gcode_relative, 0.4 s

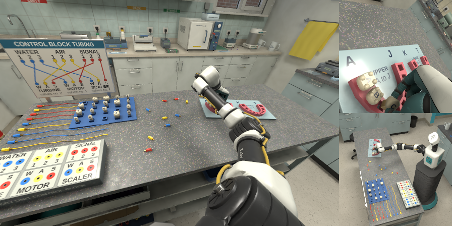R 324 -743 949, -17 1 -99, -20 -98 2, 8, tips 16 31 124, 16 63 125, 7 45 62, -10 43 56, -22 42 51. Base. Head -46 35. Camera 97 -70 1385, 51 -58 -63, -71 -70 6

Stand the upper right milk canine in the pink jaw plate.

G91 G1 X0.4 Y-0.1 Z-9.8 A0.0 B0.0 C0.0 S0.0
